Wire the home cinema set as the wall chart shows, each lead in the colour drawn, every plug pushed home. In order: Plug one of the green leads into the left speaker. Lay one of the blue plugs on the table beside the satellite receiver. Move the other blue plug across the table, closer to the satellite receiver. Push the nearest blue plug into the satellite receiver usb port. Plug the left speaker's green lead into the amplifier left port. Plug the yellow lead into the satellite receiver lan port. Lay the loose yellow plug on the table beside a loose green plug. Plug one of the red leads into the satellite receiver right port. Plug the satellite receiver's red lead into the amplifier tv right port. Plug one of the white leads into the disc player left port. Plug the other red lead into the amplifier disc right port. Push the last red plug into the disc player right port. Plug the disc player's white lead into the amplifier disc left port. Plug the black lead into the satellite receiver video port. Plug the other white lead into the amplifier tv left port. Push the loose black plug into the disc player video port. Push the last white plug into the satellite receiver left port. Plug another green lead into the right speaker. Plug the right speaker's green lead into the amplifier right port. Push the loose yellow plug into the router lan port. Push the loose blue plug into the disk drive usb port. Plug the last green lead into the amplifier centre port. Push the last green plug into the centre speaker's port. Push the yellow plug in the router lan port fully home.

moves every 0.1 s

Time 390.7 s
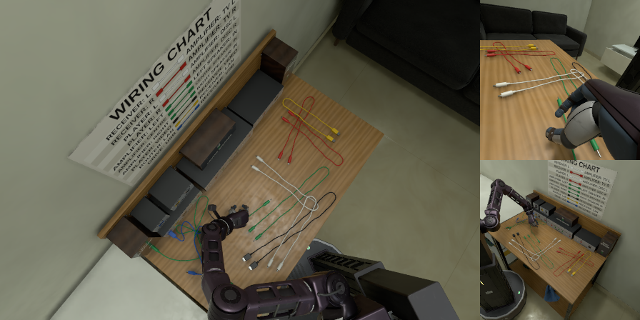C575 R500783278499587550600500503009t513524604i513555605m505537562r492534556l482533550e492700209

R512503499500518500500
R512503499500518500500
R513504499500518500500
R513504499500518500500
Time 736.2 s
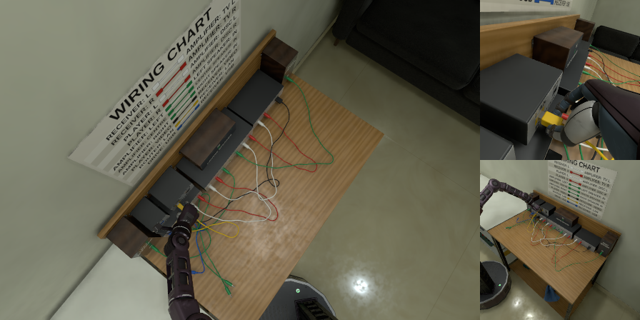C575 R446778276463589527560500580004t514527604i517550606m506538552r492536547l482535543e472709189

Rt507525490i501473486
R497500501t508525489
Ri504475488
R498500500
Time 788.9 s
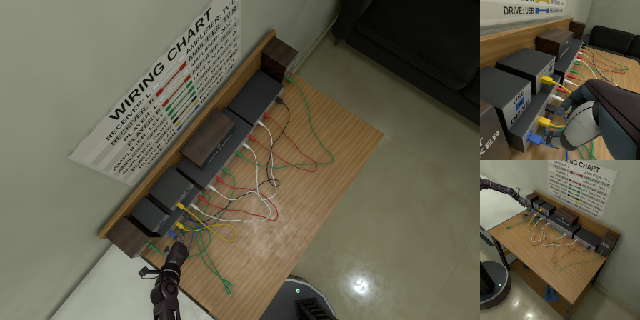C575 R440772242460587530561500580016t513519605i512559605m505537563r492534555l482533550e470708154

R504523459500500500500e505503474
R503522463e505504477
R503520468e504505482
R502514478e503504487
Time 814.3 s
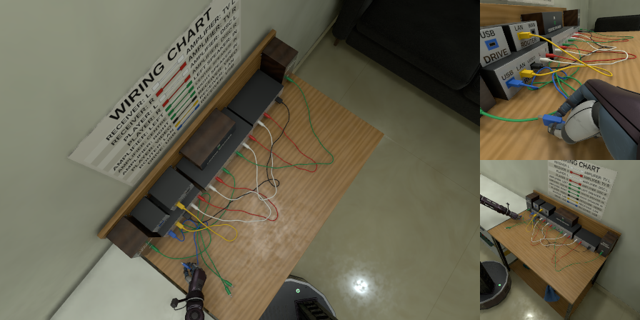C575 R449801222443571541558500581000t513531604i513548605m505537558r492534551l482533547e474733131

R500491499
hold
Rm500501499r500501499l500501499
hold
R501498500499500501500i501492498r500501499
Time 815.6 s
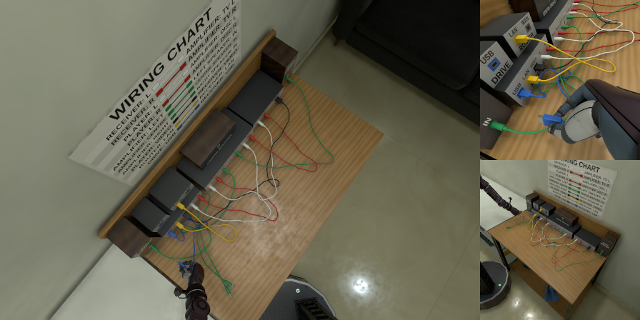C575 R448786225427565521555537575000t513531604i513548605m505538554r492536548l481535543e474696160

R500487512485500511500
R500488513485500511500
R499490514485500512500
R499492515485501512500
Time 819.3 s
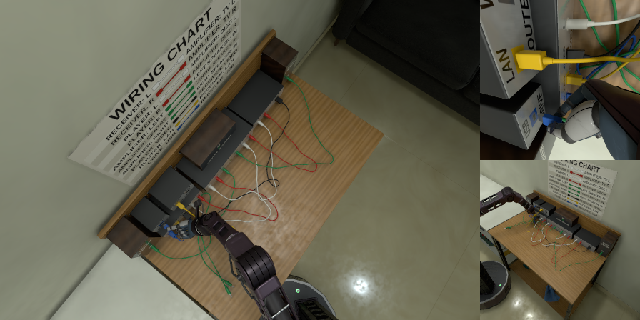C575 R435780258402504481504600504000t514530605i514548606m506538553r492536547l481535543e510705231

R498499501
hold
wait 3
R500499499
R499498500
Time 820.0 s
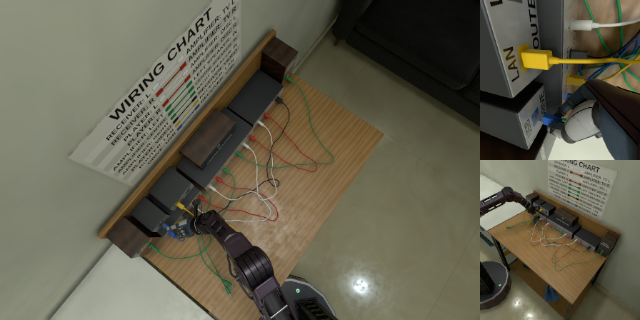C575 R435780258402505480504600505000t514530605i514548606m506538553r492536547l481535543e508705231

R498498501
R497499501
R497499502
R498499502
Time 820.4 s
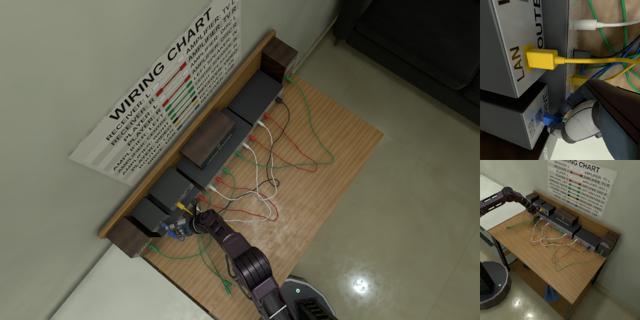C575 R433780259402505479504600505000t513531604i514548606m506538553r492536547l481535543e507706230

Rt501509497i501490496
Rt502510497i502488496
Rt502512496i502487495m500500499
Rt503514495i503485494
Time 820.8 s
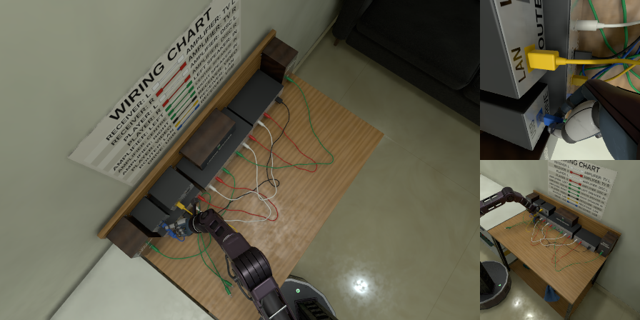C575 R433780259402505479504600505000t512531604i513548606m506538553r492536547l481535543e507706230

Rt503518493i503482492
R498499501t504520492i504480491
R497499502500500500500t503519492i502479490
R497498502
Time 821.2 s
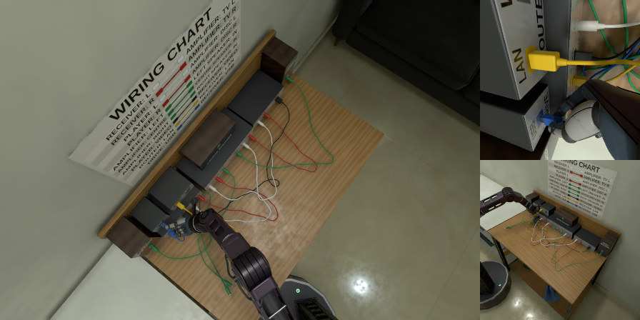C575 R433780259402505479504600505000t512532604i514547606m506538553r492536547l481535543e507706230

Rt504519492
hold
hold
R496498500t506523489i505475487
R494497500t506524489i505474486
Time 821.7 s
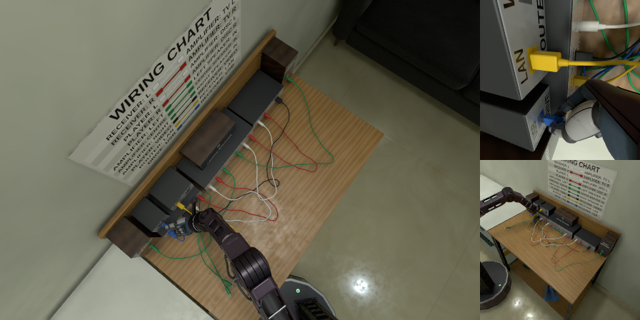C575 R433780259402505479504600504000t512532604i514547606m506538553r492536547l481535543e506706230

hold
hold
R496499501
hold
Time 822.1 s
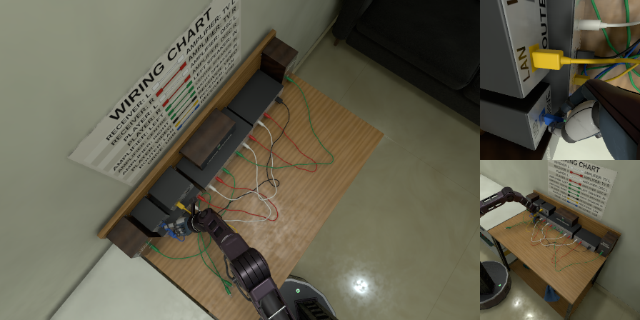C575 R432780259402505479504600504000t513532604i513547605m506538552r492536547l481535543e506706230

hold
R495498501t505527486i506472484
R494498502t506528485i507471482
Ri507470482
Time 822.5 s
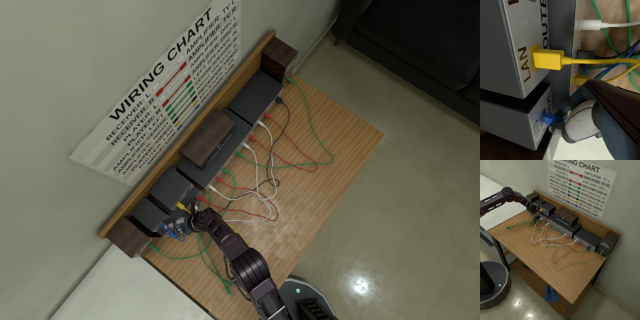C575 R432780259402505479504600504000t512532604i513548605m506538552r492536547l481535543e506707230

R495498502
hold
hold
hold
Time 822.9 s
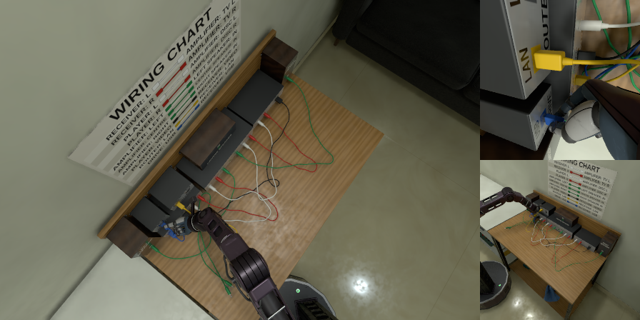C575 R432780260402505479505600504000t512533604i513548605m506538552r492536547l481535543e506707230

R493498502t507531482i508466478
Rt507532481i508466477
R493498502
Rt507532481
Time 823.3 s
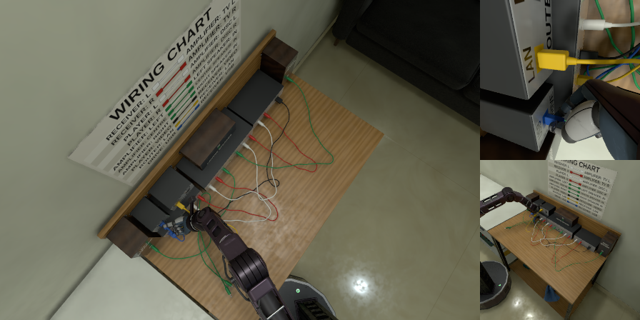C575 R431780260402505479505600504000t512533604i513548605m506538552r492536547l481535543e505707230

hold
hold
R495497502
R494496503
hold
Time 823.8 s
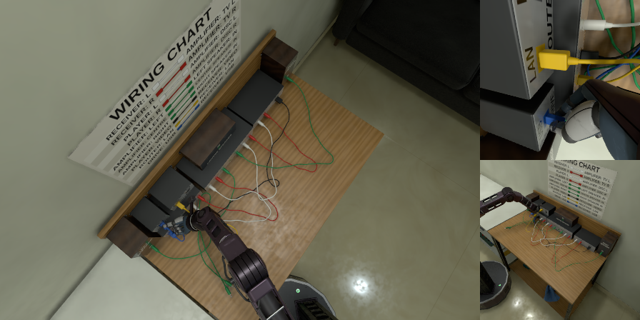C575 R431779260402506479505600504000t512534603i513549606m506538552r492536547l481535543e505707230

Rt506532481
hold
hold
R498500500t503517492i504480491
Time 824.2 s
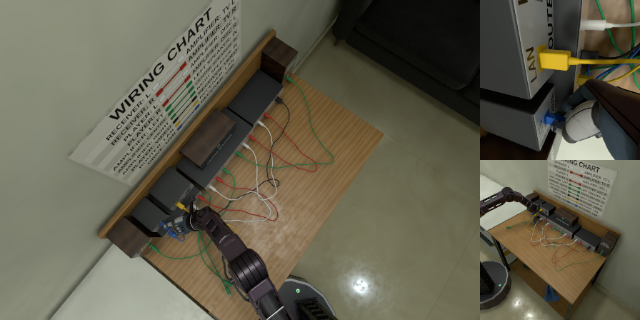C575 R431779260402506479505600504000t511534603i513549606m506538552r492536547l481535543e505708229

R501501497t501500500i500499500
R501501497t500498500i500502500
Rt500497500i500504500
R501500498501500499500t500492500i499508500m500500502r500500501l500500501
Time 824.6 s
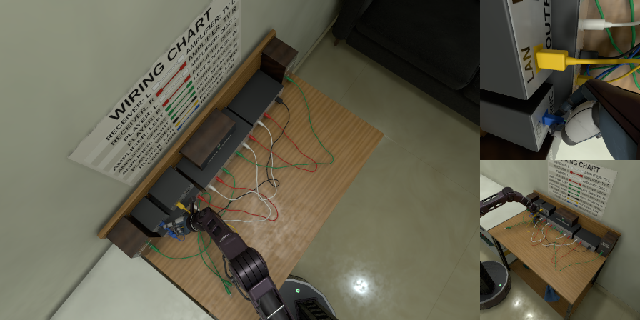C575 R431780260402505479504600505002t512530604i513552606m506538553r492536547l481535543e505707230

R503499498502500498500t500491500m500497504r500499504l501498504
R505498498504500497500t501493501i500504500m500500505r500499503l500499503
R507497499507500495500i500500499m500500503r500498505l501498504
R510497500510500493500t501500500m500502504r500499504l500499503
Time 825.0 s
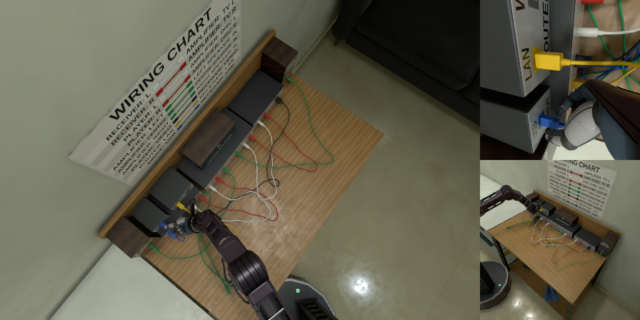C575 R434780260403513480510599513012t512522605i513557605m506537557r492534552l482533547e505704228

R511496500512500491500i500499500r500499504
R511494499513500490500
R511492498514500489500m499500502l500500501
R510489497515500489500
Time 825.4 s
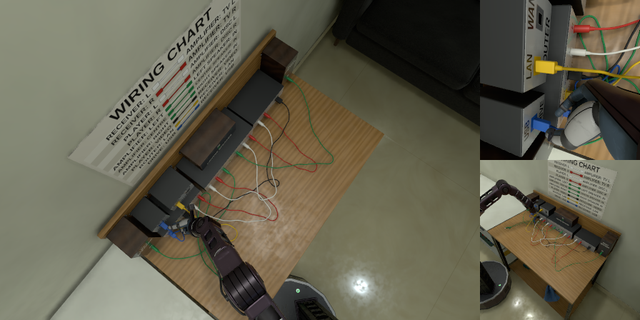C575 R439778260406531484525591532011t513523604i513556606m505537561r492534555l482533549e502695222

R507486496515500489500
R505485495515500488500m500500501
R502485494515500488500
R500485493515500489500m500499501
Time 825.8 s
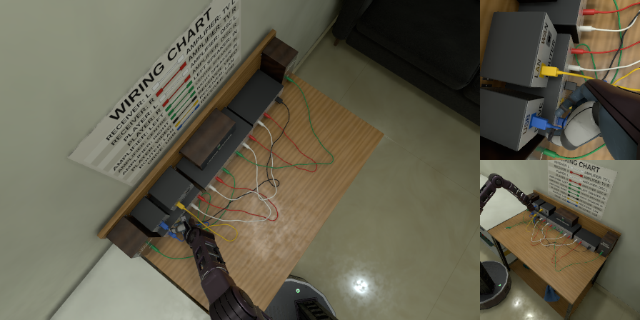C575 R441772258413549493539576551011t513523604i513556606m505537562r492534555l482533549e496687209

R500486492514500490500
R500491495509500493500
Re495500493
hold
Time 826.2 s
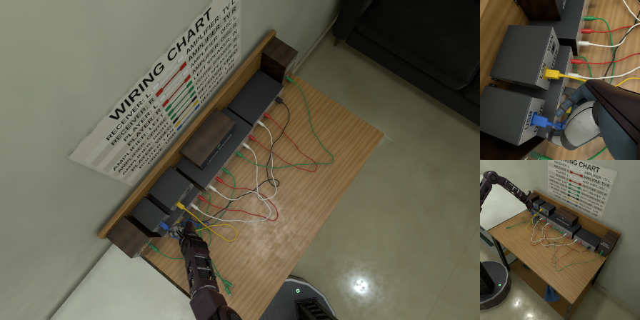C575 R440769257418557499545567559011t513523604i513556606m505536562r492534555l482533549e490684199

hold
R506499494t500499500i500498499
R512499489t501505499i501493498
R518499487t500499501i500499500
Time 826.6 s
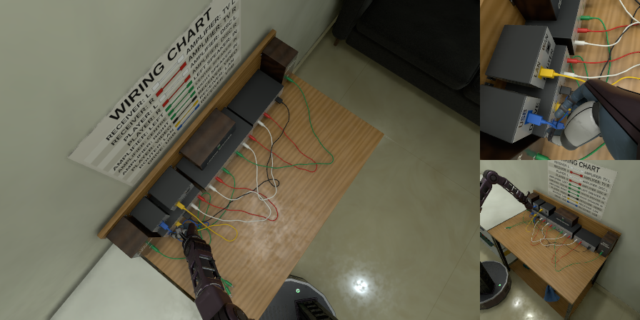C575 R444769255417556499545567559007t513525604i513552604m505536562r492534555l482533550e494682200

R523499485500501500500t501508498i501492498m500500499r500500499
R528499480t501516495i502485495m500500497r500500498l501500498
R530500476t500499501i499503501m500500501r500500501l501500501e558493537
R527500478t499493502e542497522
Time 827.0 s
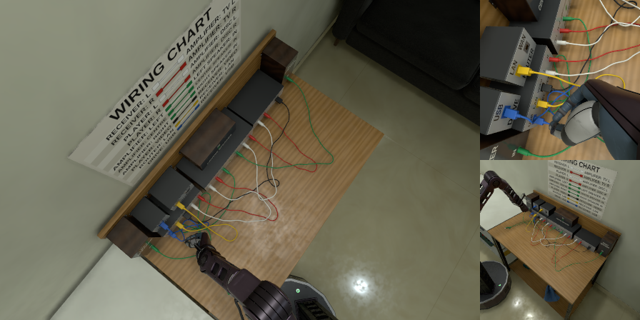C575 R455769246417556500545567558000t513530603i514548604m505536561r492533555l482533549e515676213

R522500481500499500500m500500502e520495504
R512500488e505495496
Re499498497
hold
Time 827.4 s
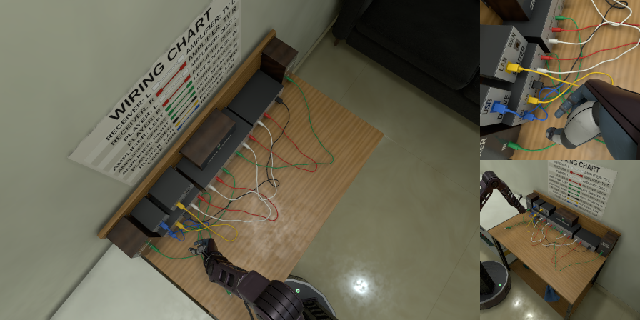C575 R460769242417556499545567559009t512524604i513554606m505536563r492534556l483533550e521675214

hold
R501500499
hold
B499499503
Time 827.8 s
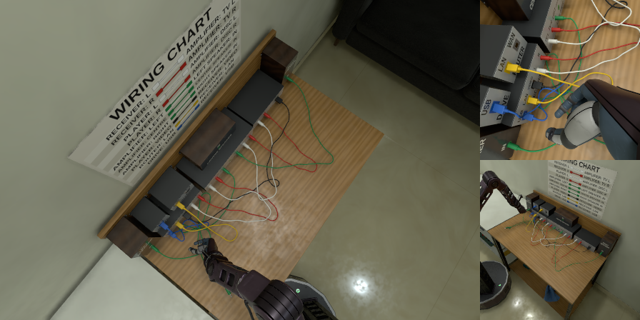C575 R460769242417556499545567559009t512524604i513554606m505536563r492534556l483533550e521675214

B497497514
B493493528
B490490542
B487487554
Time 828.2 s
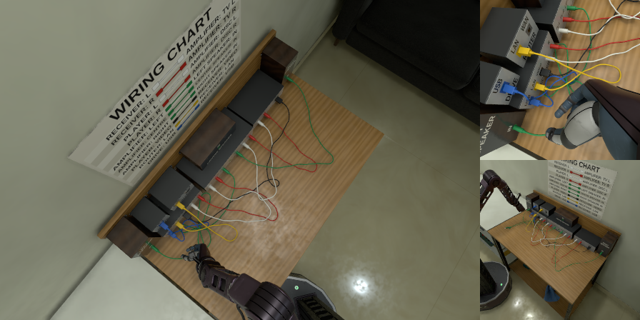C575 R452769235418556491539567563009t512524604i513554606m505536563r492534556l483533550e516675213

B486485562
B484483569
B484482572
B484482572
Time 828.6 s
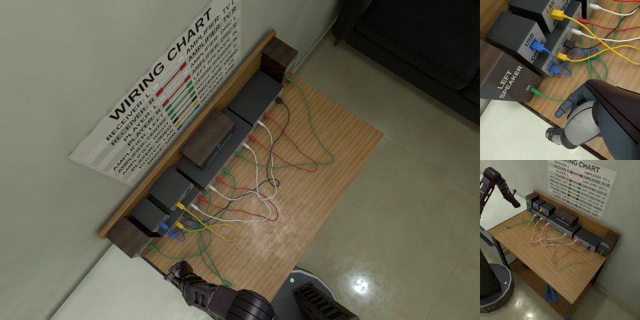C575 R438769218422556474525567570009t512524604i513554606m505536563r492534556l483533550e505675210

B485483567
B486485561
B488488551
B491491538
